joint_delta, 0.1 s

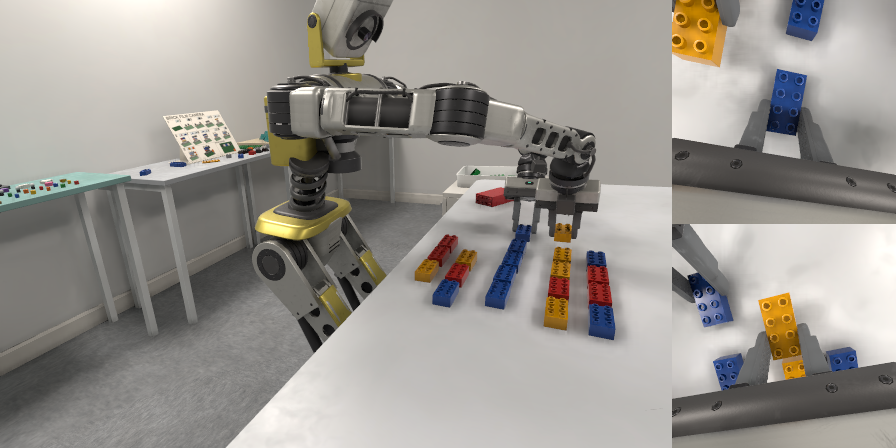R joints 87 3 -107 60 108 -57 -35, 522 75 47, 2 35 -94, 100 -5 1, 31. L joints 70 51 -88 96 99 -60 -56, 443 157 19, -2 -47 -88, -100 6 0, 31. Torso joints 337. Base. Camera 476 -887 373, -45 84 -31, 89 45 -7

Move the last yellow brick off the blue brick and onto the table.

R469488502460496503473469 L500500500500500500500469 B500500500
